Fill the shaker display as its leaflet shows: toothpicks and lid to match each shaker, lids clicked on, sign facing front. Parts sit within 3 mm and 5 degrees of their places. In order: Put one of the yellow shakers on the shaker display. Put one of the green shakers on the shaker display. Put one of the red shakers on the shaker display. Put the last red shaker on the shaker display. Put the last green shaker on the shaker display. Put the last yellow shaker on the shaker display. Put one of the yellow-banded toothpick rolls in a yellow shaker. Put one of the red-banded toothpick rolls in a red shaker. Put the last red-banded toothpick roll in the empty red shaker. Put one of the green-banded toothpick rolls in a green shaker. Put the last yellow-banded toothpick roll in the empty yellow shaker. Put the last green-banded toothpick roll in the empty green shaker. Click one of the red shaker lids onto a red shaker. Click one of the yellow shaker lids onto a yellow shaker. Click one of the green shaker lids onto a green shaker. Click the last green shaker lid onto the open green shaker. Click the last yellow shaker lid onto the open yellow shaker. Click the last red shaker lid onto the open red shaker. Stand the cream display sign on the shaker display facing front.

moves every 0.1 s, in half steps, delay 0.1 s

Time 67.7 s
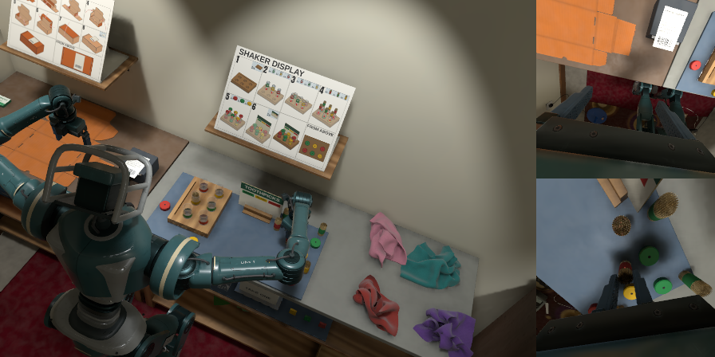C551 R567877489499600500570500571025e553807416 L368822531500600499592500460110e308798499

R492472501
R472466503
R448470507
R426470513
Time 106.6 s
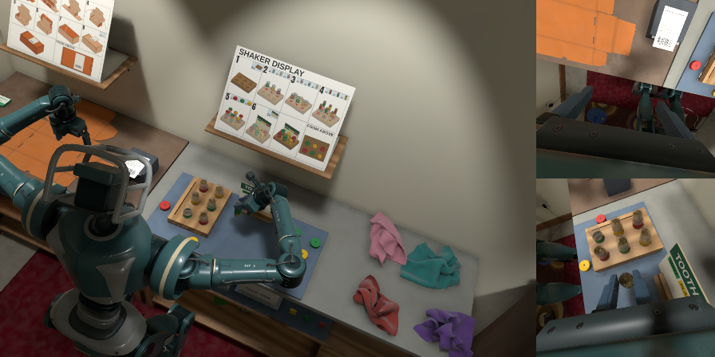C551 R512854505446579530548500588025e553807413 L368822531500600499592500460110e308798499

R397476507e494482536
R399476509500500500500
R401476508
R401478508
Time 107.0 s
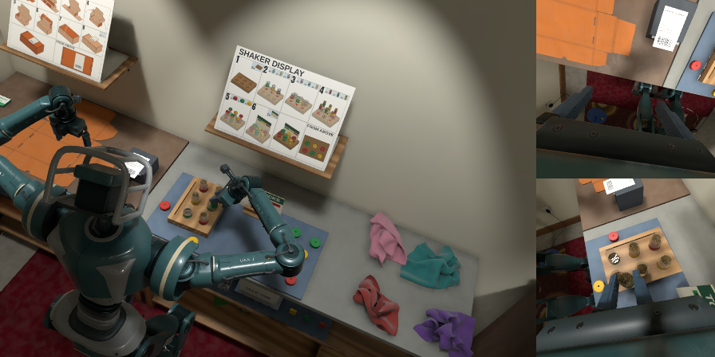C551 R492850506446579530548500588025e552803420 L368822531500600499592500460110e308799499

R404486508
R420498508
R438510507
R463520504
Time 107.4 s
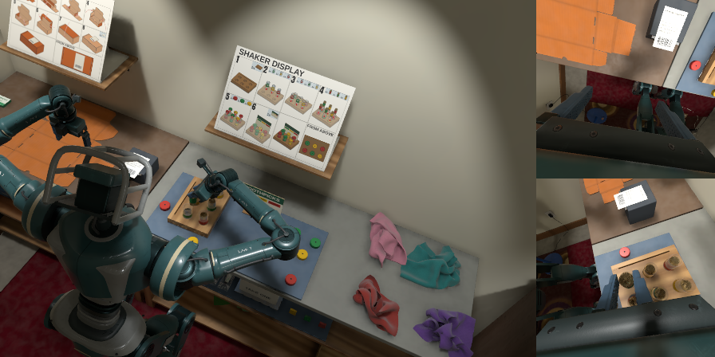C551 R471847508446579530548500588025e549800432 L368822531500600499592500460110e308799499

R483526502
R496518499
hold
R500500500498500499500
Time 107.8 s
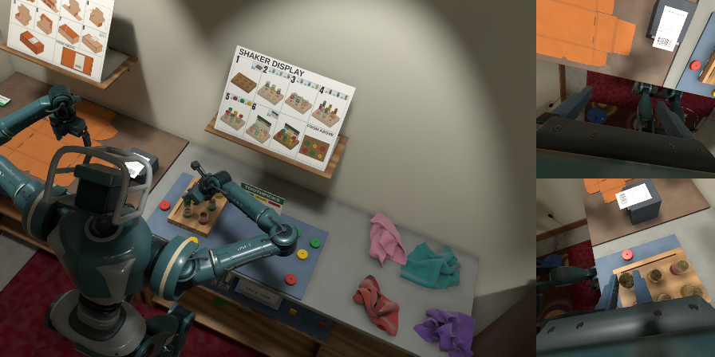C551 R467851508445578530548500588025e548801436 L368822531500600499592500460110e308799499

hold
hold
R502516501e500498500
R502532501
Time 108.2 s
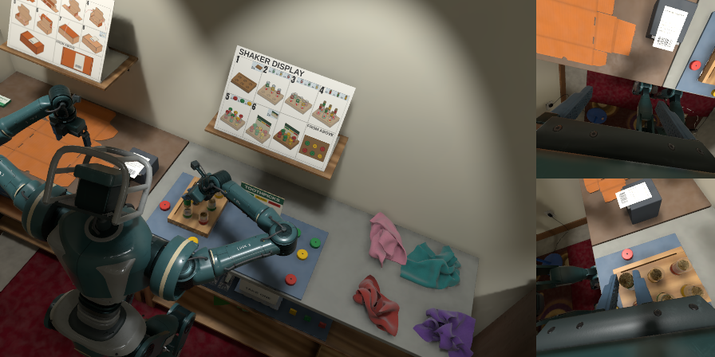C551 R467851508446579529548500588025e547801437 L368822531500600499592500460110e308799499

R500538500
R500538500
R500542500
R500542500
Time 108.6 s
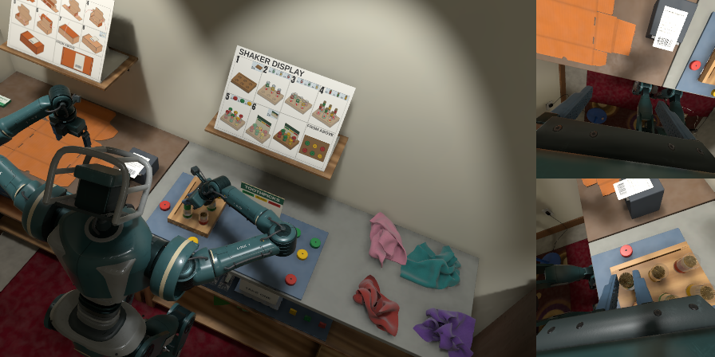C551 R467860508446579529548500588025e547803437 L368822531500600499592500460110e308799499

R500536500
R500526500
R500518500
R500510500
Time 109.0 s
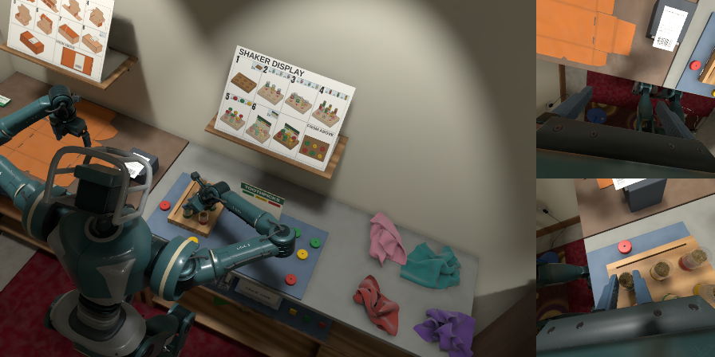C551 R467867508446579529547500588025e547807438 L368822531500600499592500460110e308799499

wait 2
R500500500
hold
R500500500500500500514
R500500500500500500511
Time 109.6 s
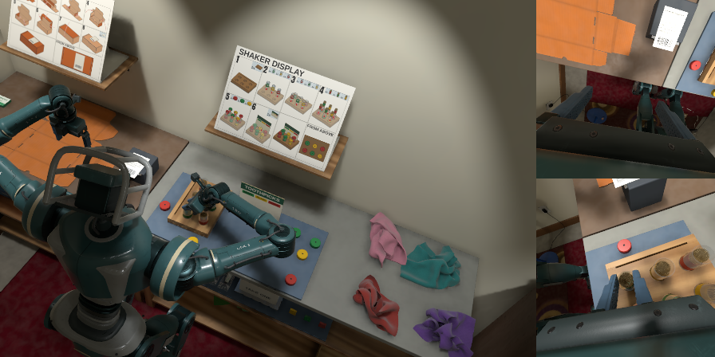C551 R467868508446579529548500588025e547808438 L368822531500600499592500460110e308799499

hold
hold
hold
hold
R499488502498500499500
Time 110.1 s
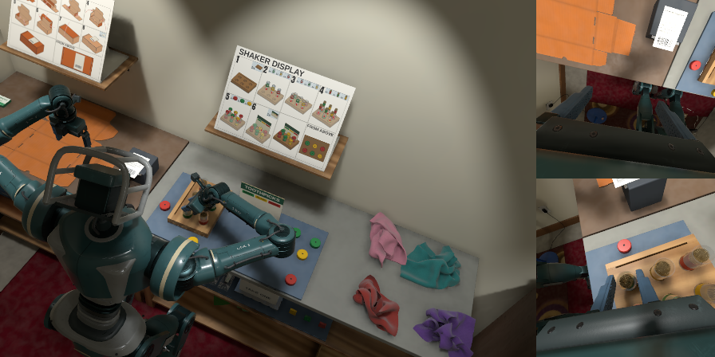C551 R467868508446579529548500588036e547808438 L368822531500600499592500460110e308799499

R495480503498500496500
R485488509496502489500
R473504514491504483522
R464520523486504476500
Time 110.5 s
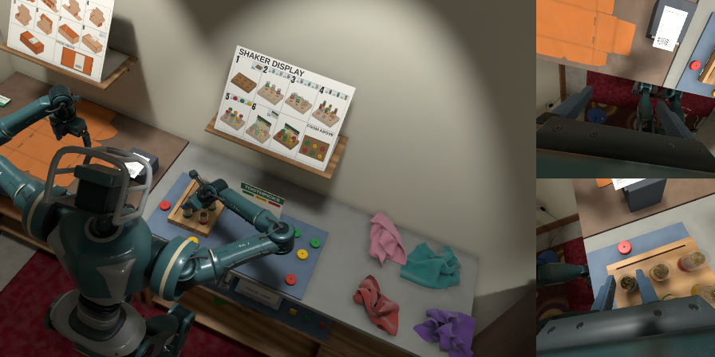C551 R465865509449581528548500588036e546805441 L368822530500600499592500460110e308799499

R459526526482506471500
R454530525482506468500
R454532525481506467500e411474593
R456536526479506468500
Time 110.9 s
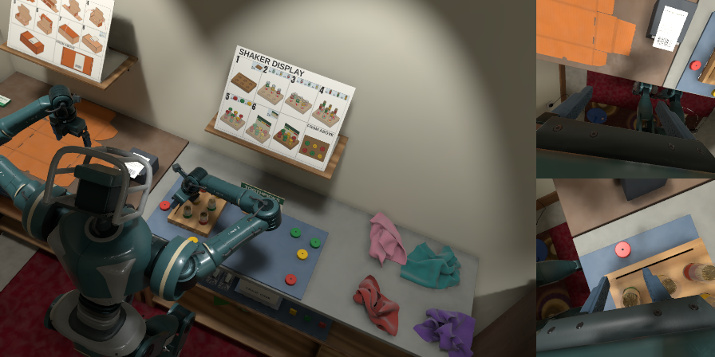C551 R457870514468593519551500586058e533800460 L368822531499600499592500460110e308799499

R459534526481506469500
R463534521482506471500
R467528519486504476500
R474524513490502484500
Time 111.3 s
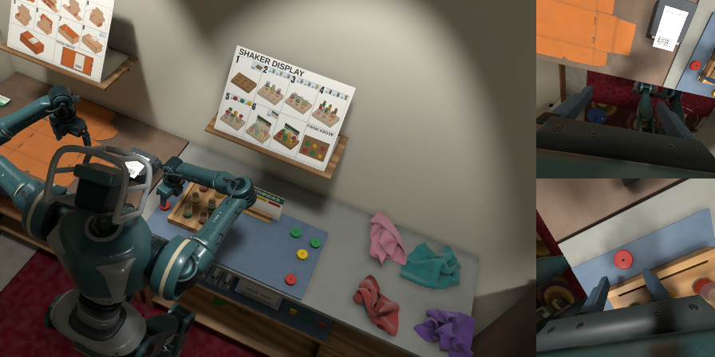C551 R448878520491599506555500583058e512799476 L368822531499600499592500460110e308799499

R484520508493502489500
R493512505
hold
R500500500500500500500
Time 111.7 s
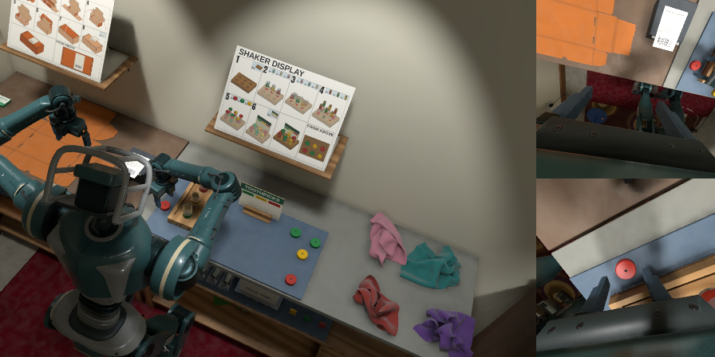C551 R444882522500600500556500583058e502801481 L368822531500600499592500460110e308799499

hold
R500502500
R500512500
R501524498
R500534500
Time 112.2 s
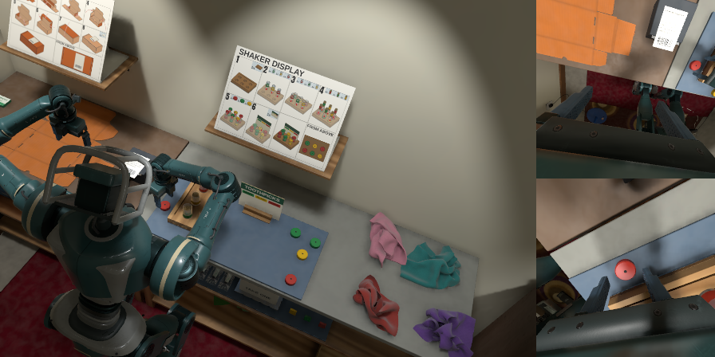C551 R444883522500600500556500583058e502802481 L368822531500600499592500460110e308799499

R500538500
R500528500
R500516500
hold
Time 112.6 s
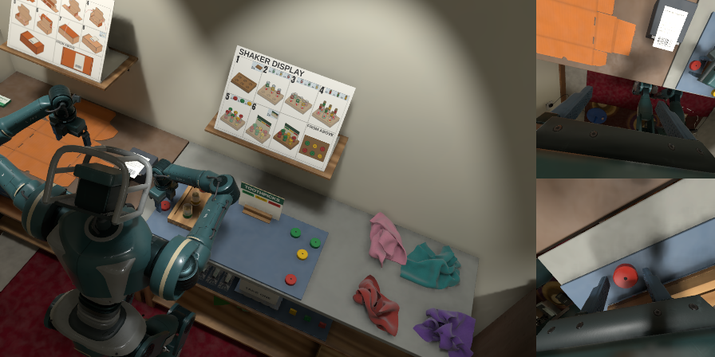C551 R444890522500600500556500583058e501806481 L368822531500600499592500460110e308799499

hold
R500500500500500500472
hold
hold
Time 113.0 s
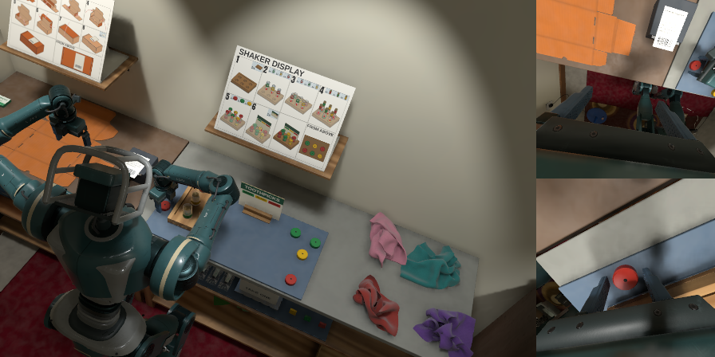C551 R444891522500600500556500583055e501806481 L368822531500600499592500460110e308799499

hold
hold
hold
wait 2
R503478500
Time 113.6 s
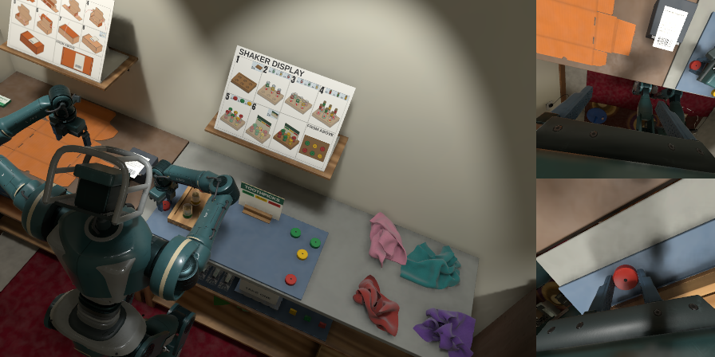C551 R444890522500600500556500583041e501806481 L368822531500600499592500460110e308799499

R507456498
R520434491
R533422481
R548414475
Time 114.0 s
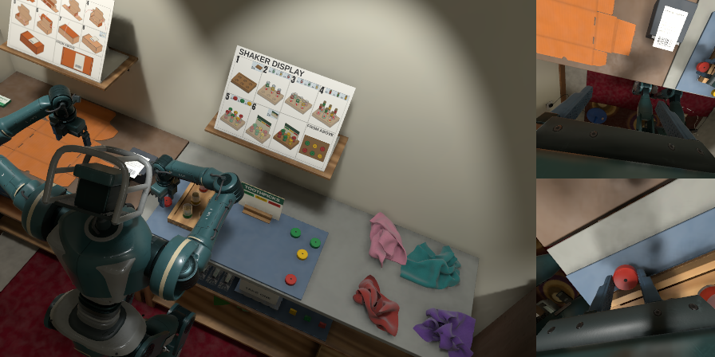C551 R447880520500600500556500583041e504801480 L368822531500600499592500460110e308799499

R561416469
R571424465e568446447
R578440460
R583464456
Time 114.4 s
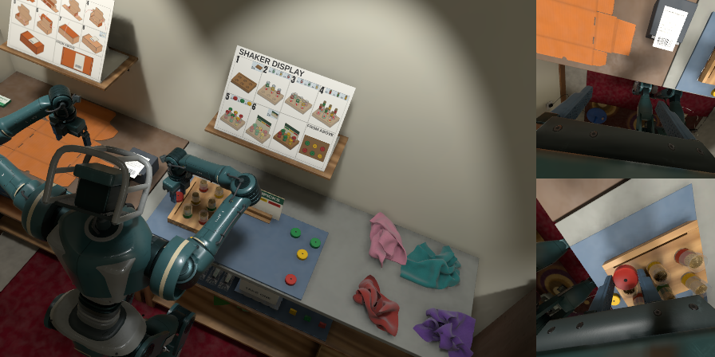C551 R460863514499600500557500582041e517790471 L368822531500600499592500460110e308799499

R583490456
R578512460
R570524464
R550528473
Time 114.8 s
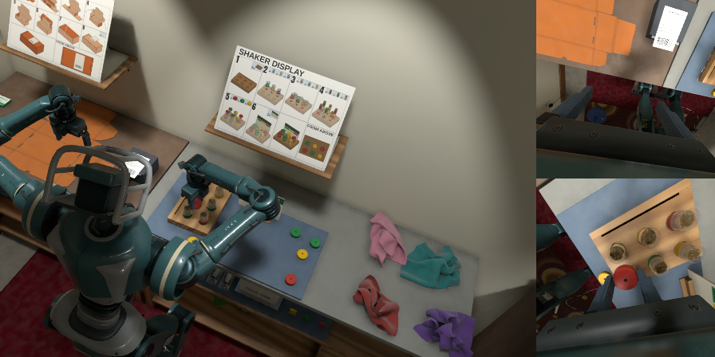C551 R478862505499600500557500582041e532787458 L368822531500600499592500460110e308799499

R530524485
R515514494
hold
hold
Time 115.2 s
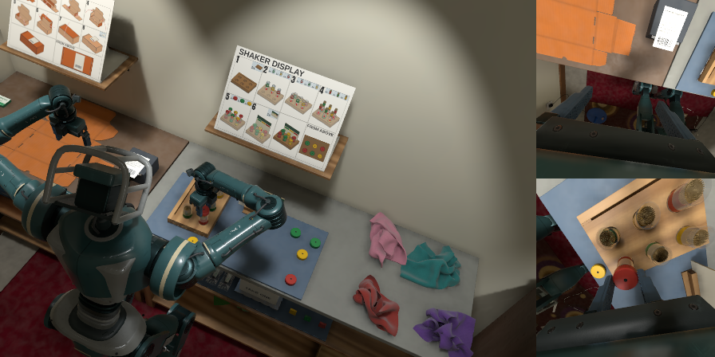C551 R484866502500600500557500582041e537790452 L368822531500600499592500460110e308799499

hold
R497508500
R498514499
R500518500
R500518500
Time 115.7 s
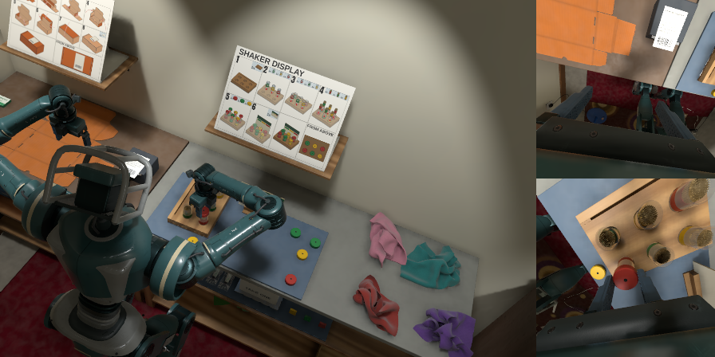C551 R483868501500600499556501583041e537791453 L368822531500600499592500460110e308799499

R500518500e498500503
R500516500
R500514500
R500516500
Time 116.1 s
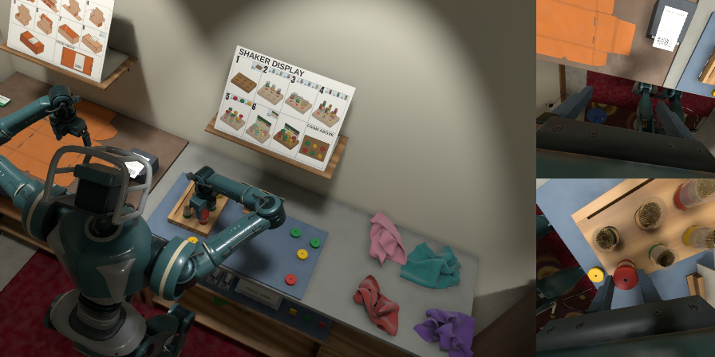C551 R483871501500600500556500583041e537792453 L368822531500600499592500460110e308799499

R500516500
R501514498500500500500
R501502498
R501490498
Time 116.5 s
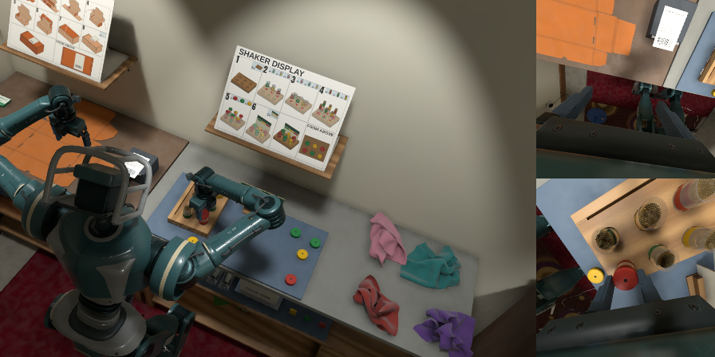C551 R483871502500600500556500583041e537792453 L368822530500600499592500460110e308799499

R501488498
hold
R500498500
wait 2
R499500502
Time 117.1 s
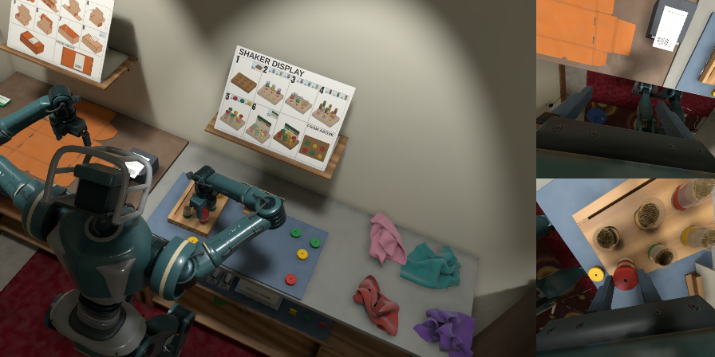C551 R483870501500600500556500583041e537791453 L368822531500600499592500460110e308799499

R500502503
R500508503
R502512501500500500514
R500508500500500500511
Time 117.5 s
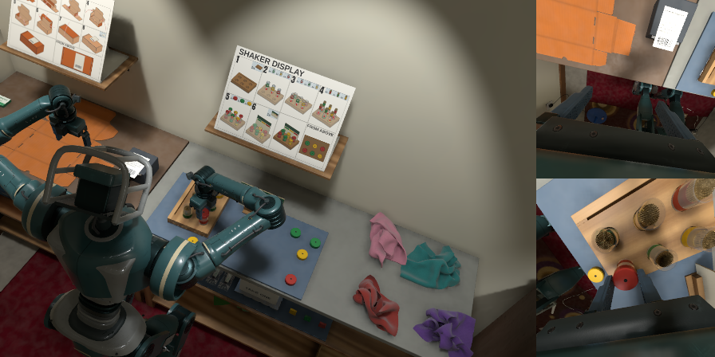C551 R483871502500600500556500583041e537792453 L368822531500600499592500460110e308799499

hold
hold
hold
hold
R503484500
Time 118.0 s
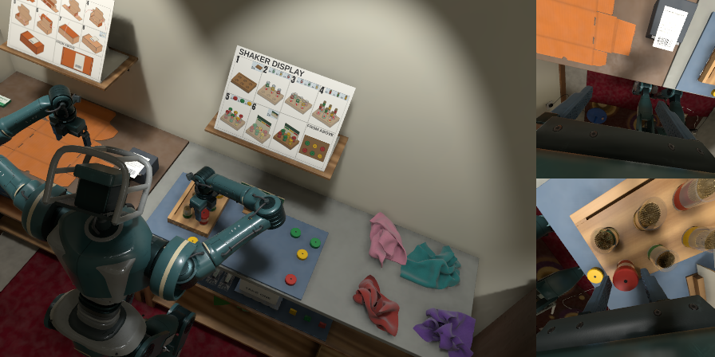C551 R483872502500600500556500583052e537792454 L368822531500600499592500460110e308799499

R508468499
R528466494500502500500
R550476486500504500500
R573492479500504500500
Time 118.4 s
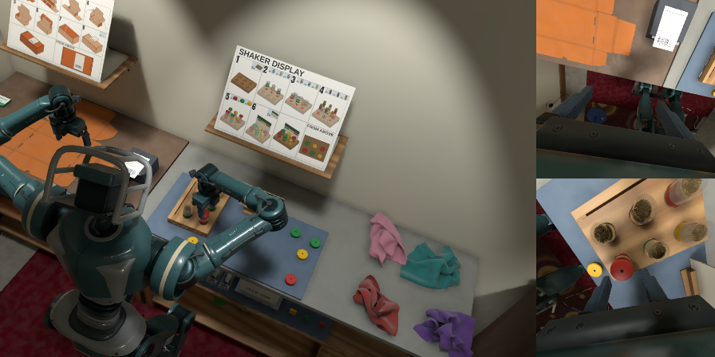C551 R488866501500600500557500582052e538790451 L368822531500600499592500460110e308799499

R591504475500504500500
R601514473500506500500e538510423
R605518471500506500506
R604518473500504500500
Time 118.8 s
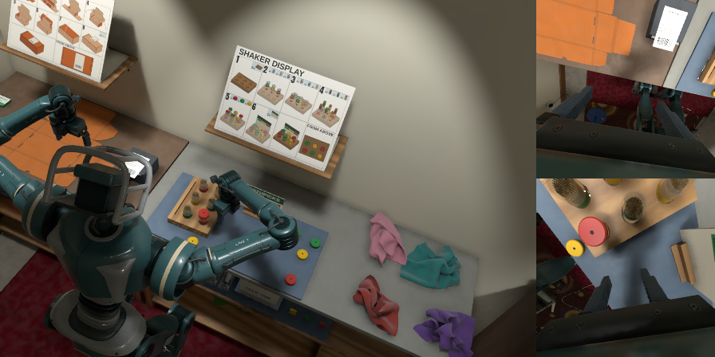C551 R507867495500600500560500580052e546792436 L368822531500600499592500460110e308799499

R604520473498504499500
R604520473498506499500
R605518471500506500500
R605518471500506500500e508512448
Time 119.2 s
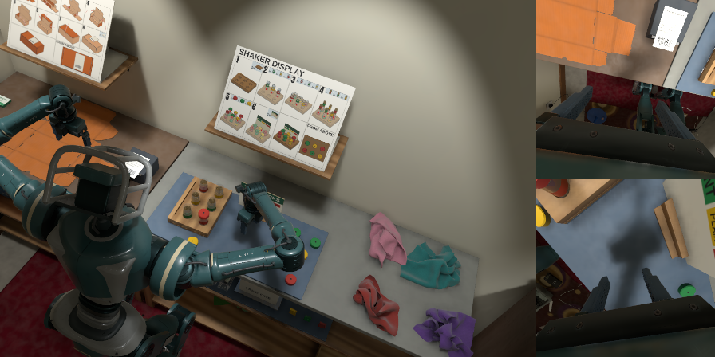C551 R530871490499600500563501577058e551797421 L368822531500600499592500460110e308799499

R605518474501506498500e505510458
R605518474501506498500e503512467
R604520473500506500500
R604518473500506500500
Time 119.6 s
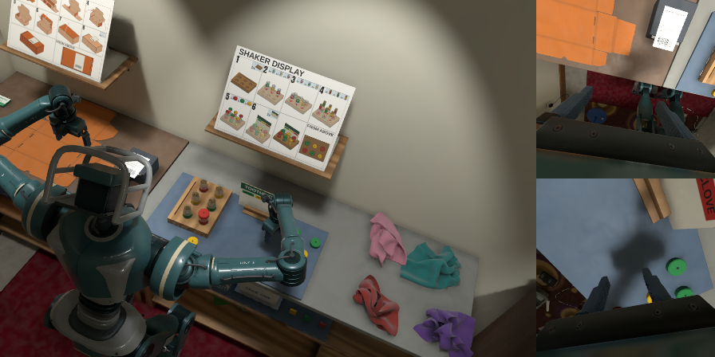C551 R550875484500600500566500575058e553800411 L368822531500600499592500460110e308799499

R601518473
R591520475500504497500
R580520479
R557518486500504500500
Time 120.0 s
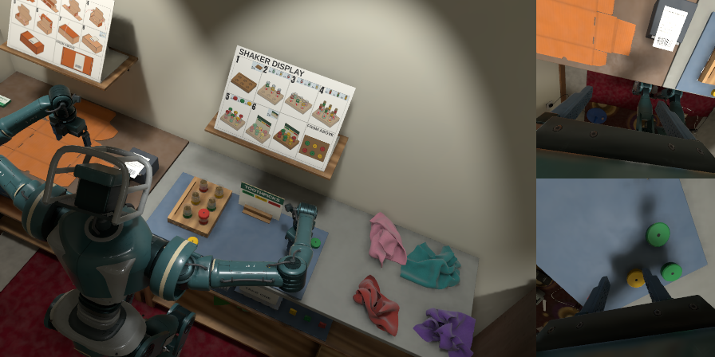C551 R573879478500600500569500572058e553803408 L368822531500600499592500460110e308799499

R535514492
R517510495
hold
R500500500
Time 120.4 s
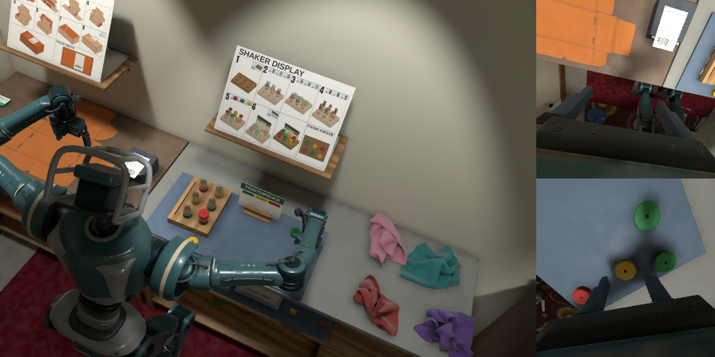C551 R580882476499600500570501572058e553804409 L368822531500600499592500460110e308799499

hold
R500502500
R500512500
R500524500
R500534500
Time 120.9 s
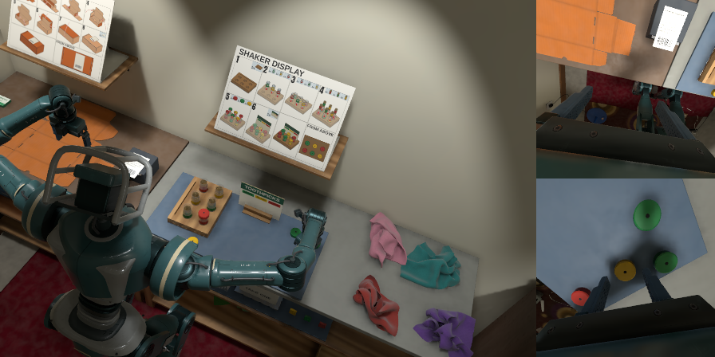C551 R580884476500600500570500572058e553804410 L368822531500600499592500460110e308799499

R499538502
R500528500e500504513
R500514500e499498504
Re500498503
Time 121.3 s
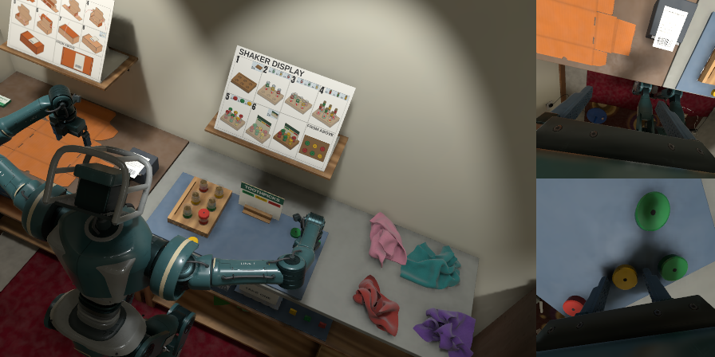C551 R580890476500600500570501572058e553806412 L368821531500600499592500460110e308799499

R500502500
R500500500500500500472
R500500500
hold
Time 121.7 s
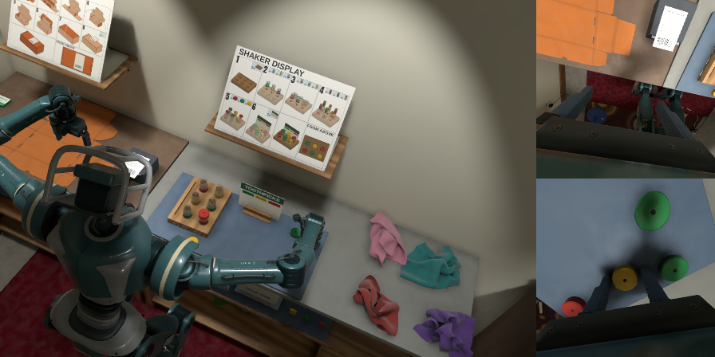C551 R580891476500600500570500572048e553806412 L368822531500600499592500460110e308799499

hold
hold
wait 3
R496486502
R491472505
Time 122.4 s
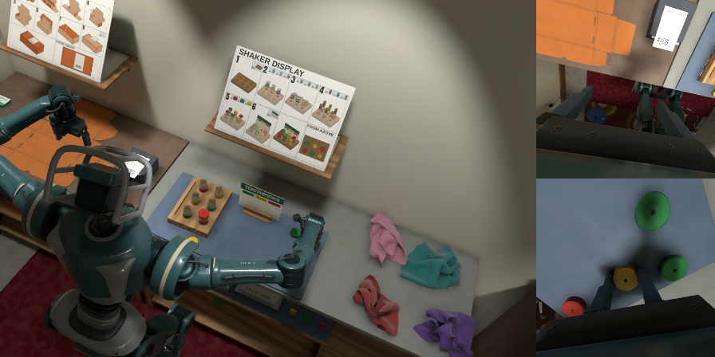C551 R580891476500600500570500572041e553806412 L368822531500600499592500460110e308799499

R474468513
R455472521
R432474530
R416474538
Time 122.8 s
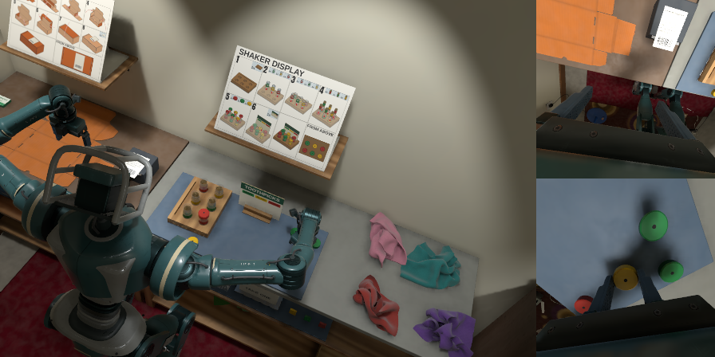C551 R575885479500600500570500572041e553804411 L368822531500600499592500460110e308799499

R408474542e497480523
R404472544
R402472542
R404474544
